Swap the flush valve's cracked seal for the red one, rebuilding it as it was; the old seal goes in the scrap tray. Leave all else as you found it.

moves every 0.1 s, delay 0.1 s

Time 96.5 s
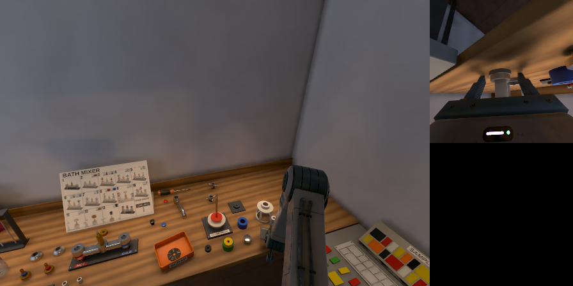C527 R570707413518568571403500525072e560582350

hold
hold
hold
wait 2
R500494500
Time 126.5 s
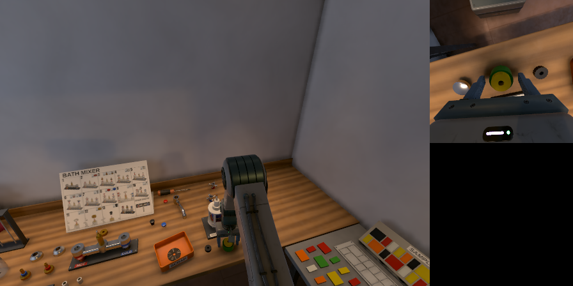C527 R516707394500600500401500487074e519573348

hold
hold
R501501500500500500472
hold
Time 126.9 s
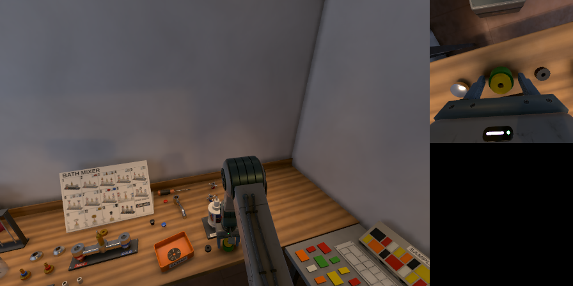C527 R517707394500600500401500487069e519574349

R500501500
hold
hold
R500501500500500500494
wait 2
R500494500
R500485500
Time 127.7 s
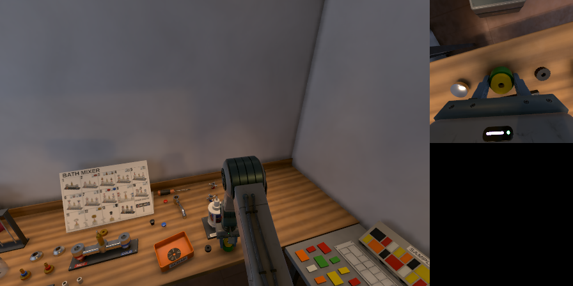C527 R516707394500600500401500487051e519573348

R500475501
R500467502e498477484
R498458504e497474480
R496452506e499473478
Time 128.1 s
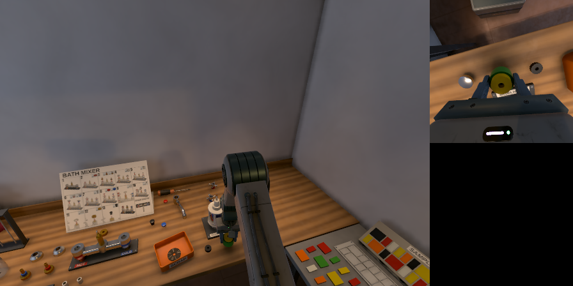C527 R516695394500600500401500487051e518564341

R496449509500499500500e500476478
R495450513
R492452517500499500500
R490454521500498500500
